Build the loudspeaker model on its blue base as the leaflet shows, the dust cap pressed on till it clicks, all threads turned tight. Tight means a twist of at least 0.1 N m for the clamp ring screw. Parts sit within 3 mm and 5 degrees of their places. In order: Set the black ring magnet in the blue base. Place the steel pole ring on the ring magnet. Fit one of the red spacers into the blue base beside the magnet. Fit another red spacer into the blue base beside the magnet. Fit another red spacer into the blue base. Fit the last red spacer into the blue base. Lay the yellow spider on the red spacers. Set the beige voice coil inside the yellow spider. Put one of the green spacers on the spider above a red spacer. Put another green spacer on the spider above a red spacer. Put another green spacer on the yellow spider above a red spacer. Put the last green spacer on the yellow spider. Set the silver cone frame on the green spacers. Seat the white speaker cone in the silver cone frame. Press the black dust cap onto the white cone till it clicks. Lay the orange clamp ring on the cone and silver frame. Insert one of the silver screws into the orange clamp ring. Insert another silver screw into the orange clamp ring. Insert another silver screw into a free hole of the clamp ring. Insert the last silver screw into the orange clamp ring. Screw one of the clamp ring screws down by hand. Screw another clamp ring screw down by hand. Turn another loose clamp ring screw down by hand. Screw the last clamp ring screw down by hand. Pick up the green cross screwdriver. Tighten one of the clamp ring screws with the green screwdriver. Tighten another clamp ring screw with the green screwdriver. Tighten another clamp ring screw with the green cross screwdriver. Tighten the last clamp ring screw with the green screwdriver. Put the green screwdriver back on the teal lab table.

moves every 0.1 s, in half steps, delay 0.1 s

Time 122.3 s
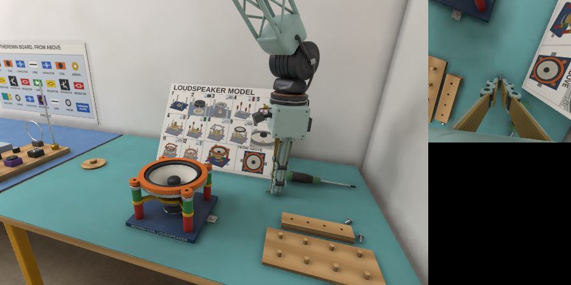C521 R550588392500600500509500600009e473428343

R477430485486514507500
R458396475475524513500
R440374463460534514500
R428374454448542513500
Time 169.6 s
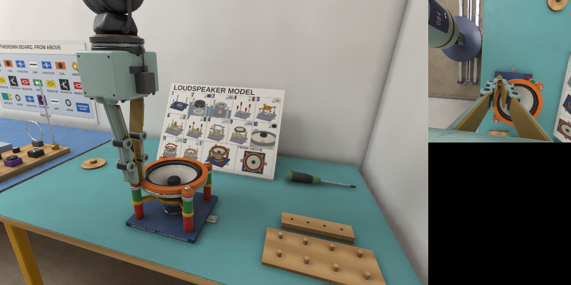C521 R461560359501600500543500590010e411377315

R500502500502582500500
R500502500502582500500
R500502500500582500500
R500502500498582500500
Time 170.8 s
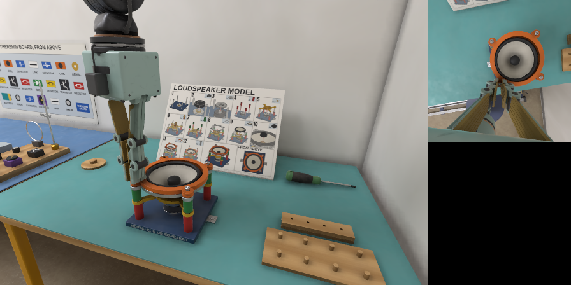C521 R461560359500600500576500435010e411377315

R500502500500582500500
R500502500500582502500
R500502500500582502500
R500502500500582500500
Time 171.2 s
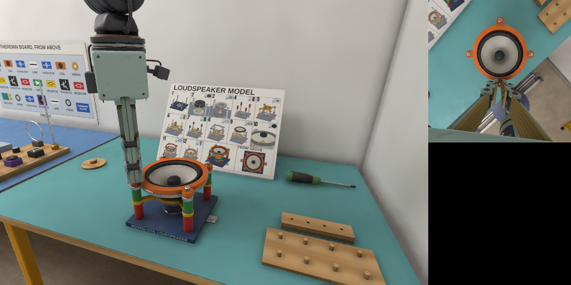C521 R461560359500600500526500403009e411377315

R498502500500582500500
R498502500500582500500
R500502500500580502500
R500502500500580500500
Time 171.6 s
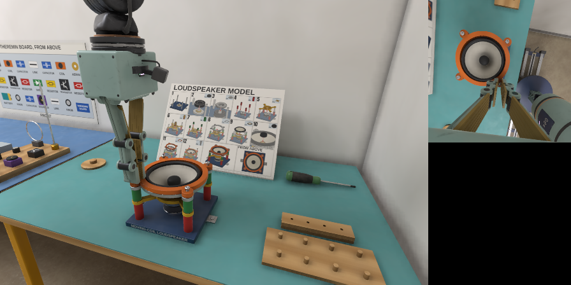C521 R461560359500600500465500406009e411377315

R500502500500580500500
R500502500500582500500
R500502500500582502500
R500502500500580500500
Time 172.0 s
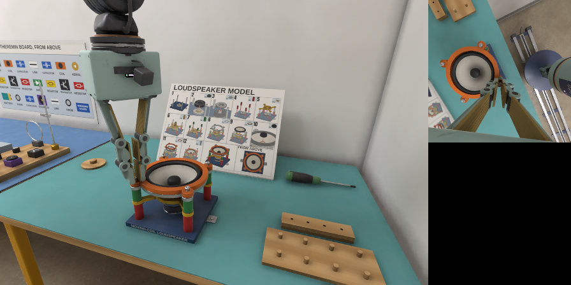C521 R461560359500600500418500443009e411377315

R500502500500580500500
R500502500500582500500
R500502500500582500500
R500502500500580500500
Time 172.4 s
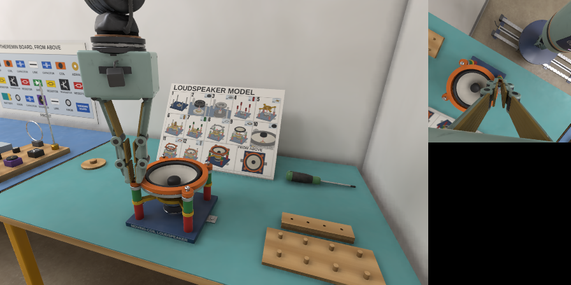C521 R461560359500600500400500500009e411377315

R500502500500580500500
R500502500500576500500
R500502500500548500500
hold
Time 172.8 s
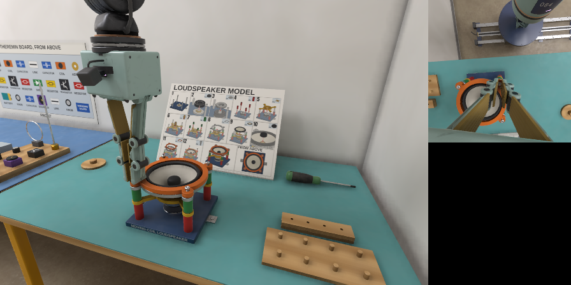C521 R461560359500600500416500554009e411377315

hold
hold
R500502500500498500508
hold
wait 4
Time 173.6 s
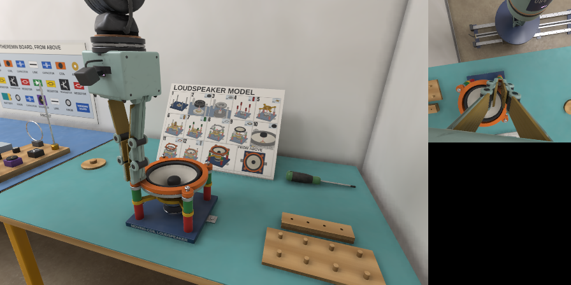C521 R461560359500600500417500556010e411377315

hold
R500502500
R500502500500480500500
R500500500500448500500
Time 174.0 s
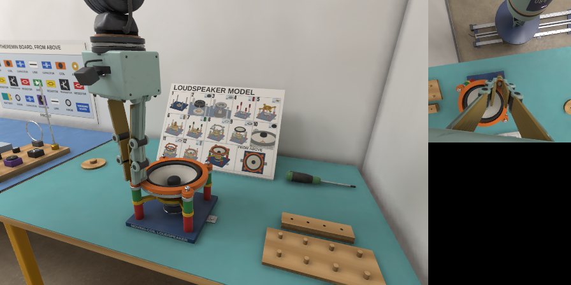C521 R461560359500600500417500555017e411377315

R500498500500426500500
R500498500500418500500
R500500500500418500500
R500500500500418500500
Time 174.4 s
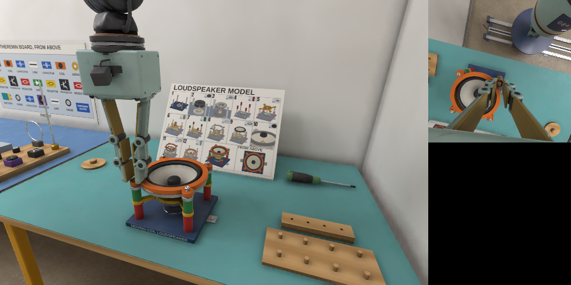C521 R461559358500600500401500512018e411377315

R500500500500418502500
R500500500500420500500
R502500500500420500500
R500500500500418500500
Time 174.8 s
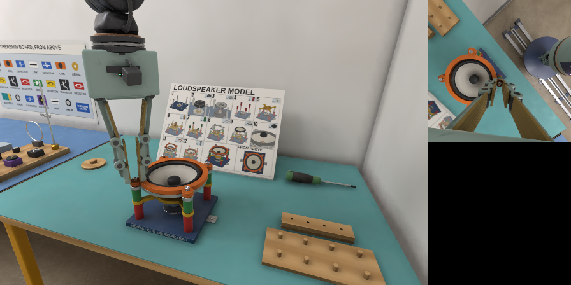C521 R461559359500600500416500446018e411377315

R500500500500420500500
R500500500500420500500
R500500500500418500500
R500500500500420500500
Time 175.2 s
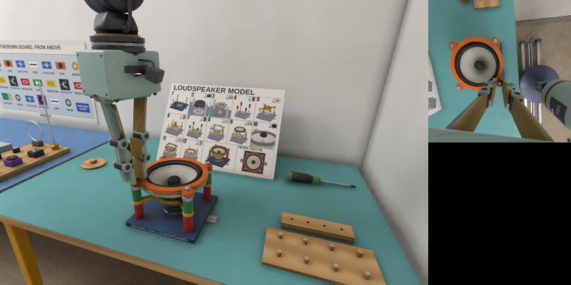C521 R461559359500600500462500408018e411377315

R500500500500420500500
R500500500500420500500
R500502500500420500500
R500500500500420500500
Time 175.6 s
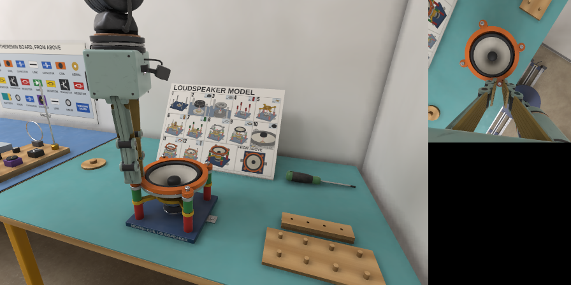C521 R461559359500600500514500401018e411377315

R500500500500418500500
R500500500500418500500
R500500500500420500500
R500500500500420500500
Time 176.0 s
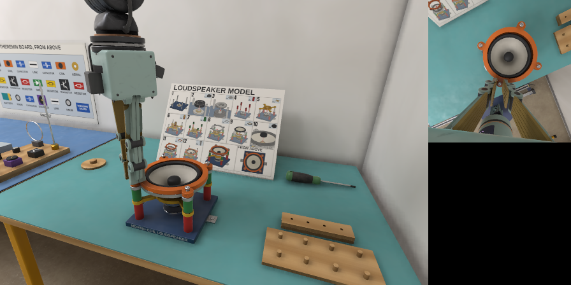C521 R461559359500600500568500427018e411377315

R500500500500420500500
R500500500500420500500
R500500500500420500500
R500500500500418500500
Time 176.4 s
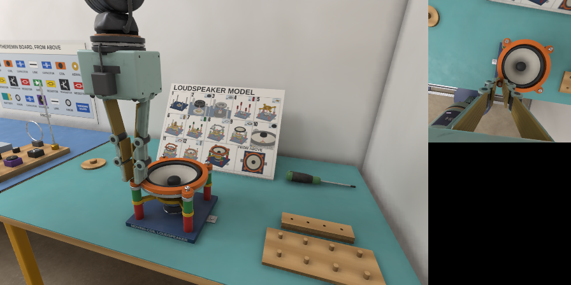C521 R461559359500600500598500479018e411377315

R500500500500418500500
R500500500500420500500
R500500500500420498500
R500500500500420498500
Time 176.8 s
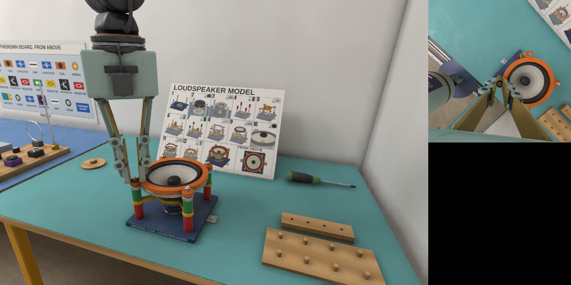C521 R461559359500600500592500539018e411377315

R500502500500420500500
R500504500500420500500
R500502500500418500500
R498502500500418500500
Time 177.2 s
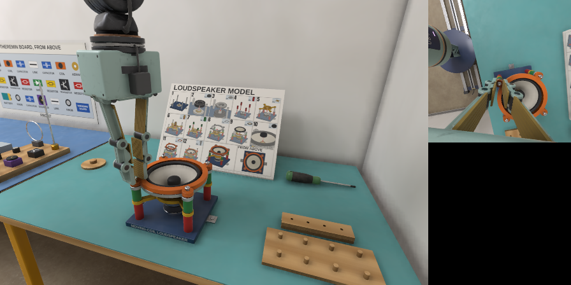C521 R461559359500600500547500588018e411377315

R500502500500420500500
R500502498500420500500
R500502500500420500500
R500502500500420500491
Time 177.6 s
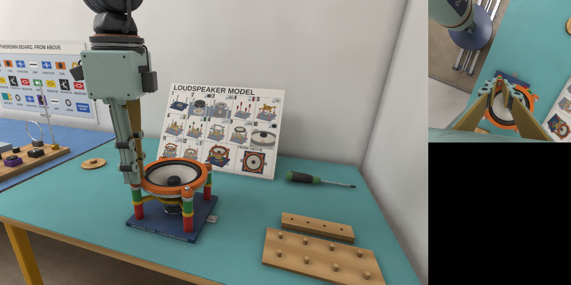C521 R461560359500600500495500600018e411377315

R500502500500444500489
R500502500500476500500
hold
hold
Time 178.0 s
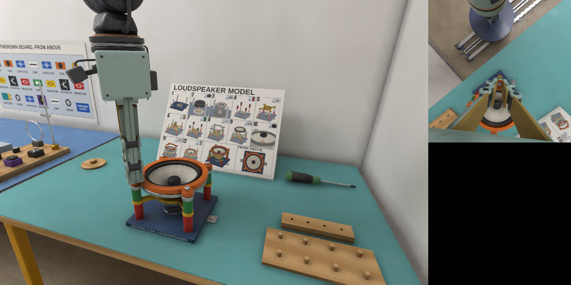C521 R461560358500600500456500590010e411377315

hold
R500502500500502500500
R500502500500524500500
R500502500500558500500
R500502500500578500500
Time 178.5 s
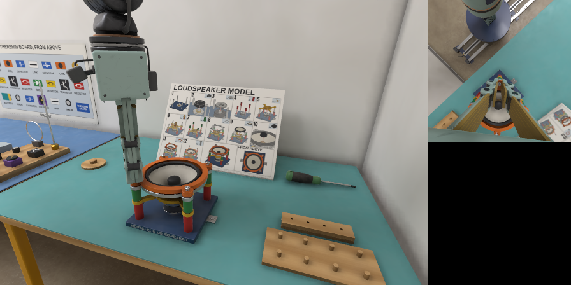C521 R461560358500600500468500595010e411377315

R500502500500582500500
R500502500500580500500
R500502500500582500500
R500502500500582500500
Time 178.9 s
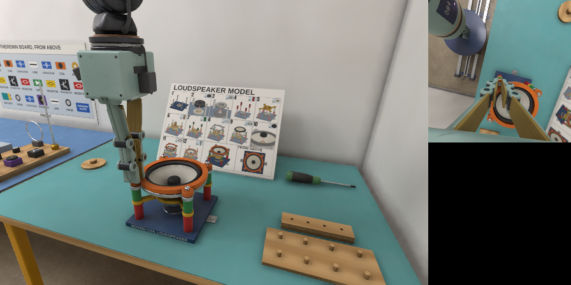C521 R461560359501600500527500596010e411377315

R500502500500582500500
R500502498500582500500
R500502498500582500500
R500502498500582500500
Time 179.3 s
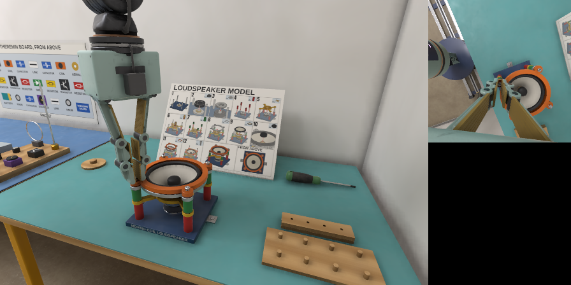C521 R461560359501600500582500557010e411377315

R500502498500582500500
R500502498500582500500
R500502498500582500500
R500502498500582500500
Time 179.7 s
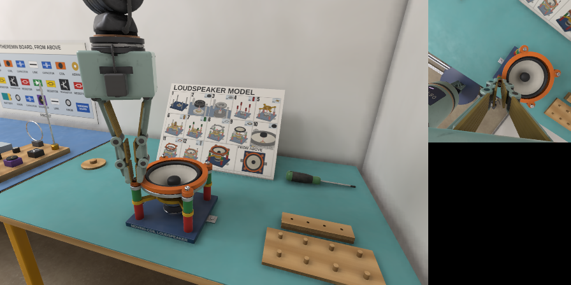C521 R461560359501600500600499500010e411377315

R500502498500582500500
R500502498500582500500
R498502498500584502500
R498502498500582502500
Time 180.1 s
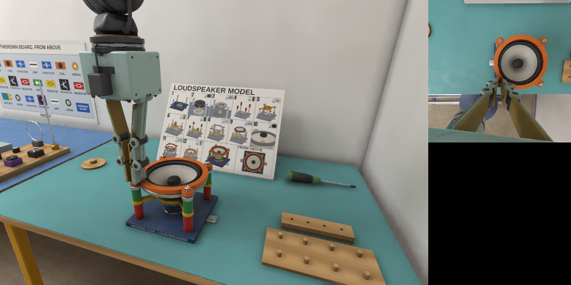C521 R461560359501600500586500449010e411377315

R498502498500582500500
R498502498500584500500
R498502500500582502500
R498502500500582502500
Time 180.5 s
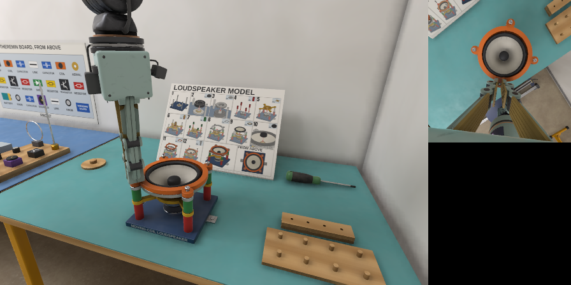C521 R461560359501600500541500409010e411377315

R498502500500582502500
R498502500500582500500
R498502500500584500500
R498502500500582502500
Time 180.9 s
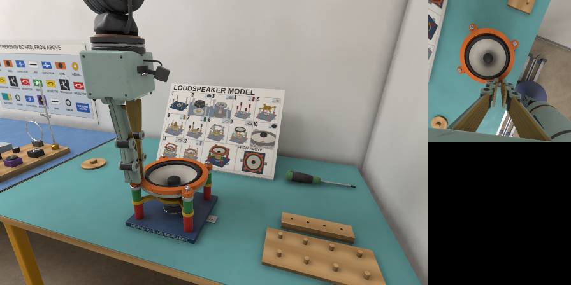C521 R461560359500600500482500402010e411377315

R498502500502582502500
R498502500502582502500
R498502500498582500500
R500502500498582500500
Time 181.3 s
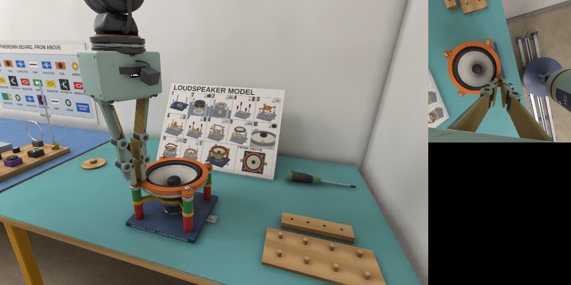C521 R461560358500600500429500430010e411377315

R498502500502582500500
R500502500503582503500
R500502500500582502500
R500502500496582499500
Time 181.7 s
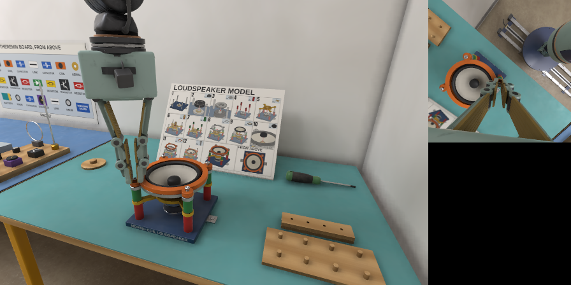C521 R461560358499600500400499491010e411377315

R498502500498582500500
R500502500502582500500
R500502500502578502500
R500502500500550500500
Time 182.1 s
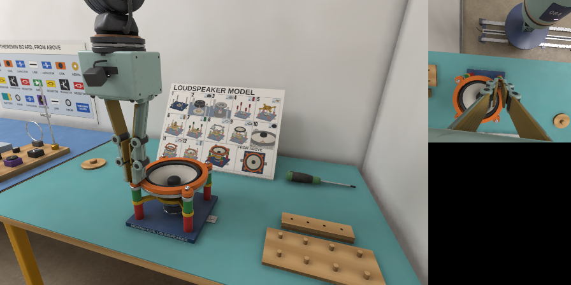C521 R461560358500600500410500543010e411377315

R500502500500518500500
hold
hold
R500502500500500500511
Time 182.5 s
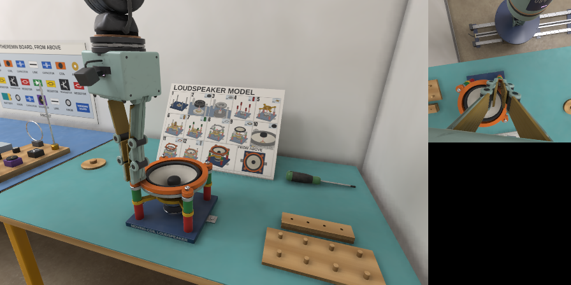C521 R461560358500600501417500556010e411377315

hold
hold
R500502500
R500494500498496500500
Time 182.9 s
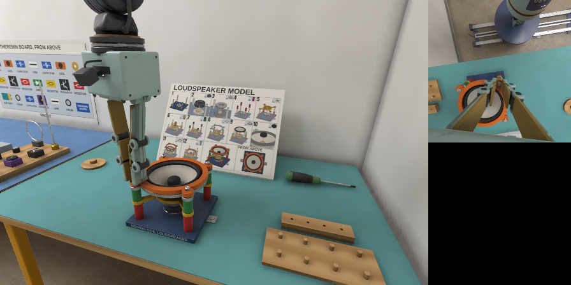C521 R461560359500600501418500557020e411377315

R502480500498492500500
R505472503500480500497
R511474504500462500500
R515484507500444500500
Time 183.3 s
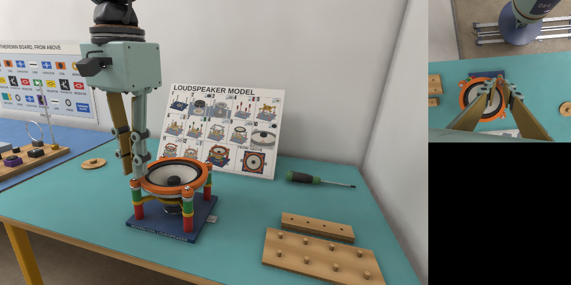C521 R462555359500600500410500543018e409376313

R518494510500430500500
R520500510500424500500
R520502510500422500500
R521500508500422500500
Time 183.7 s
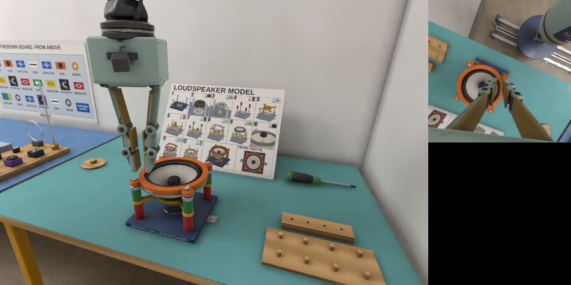C521 R466554361500600500401500489018e411377314

R522500511500422500500
R522500511500422500500
R520500510500420500500
R520500510500420498500
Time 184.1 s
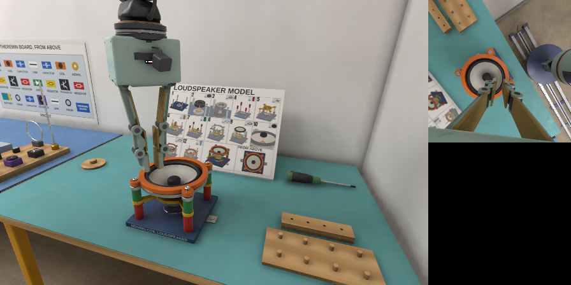C521 R470554363499600500419499442018e413378315

R520500510500422498500
R520500510500422498500
R522500511500422500500
R520500510500422500500
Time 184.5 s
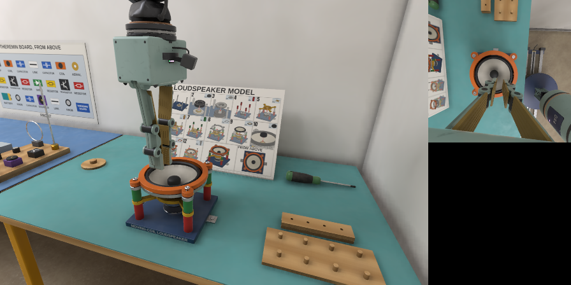C521 R475554365500600500466500406018e416379317

R520500510500422500500
R520500510500422498500
R523500509500420498500
R523500509502420500500
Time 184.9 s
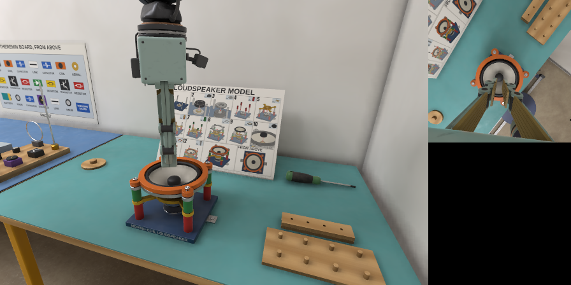C521 R479554368500600499524499403018e418381319

R522500511502422500500
R520502510500422498500
R520500510500422498500
R520500510500422498500
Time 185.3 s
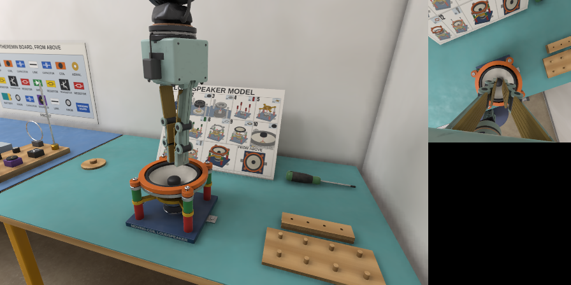C521 R484554370500600500579500439018e422383321

R520500510500422500500
R520500510500420500500
R522500511500422498500
R520500510500422498500
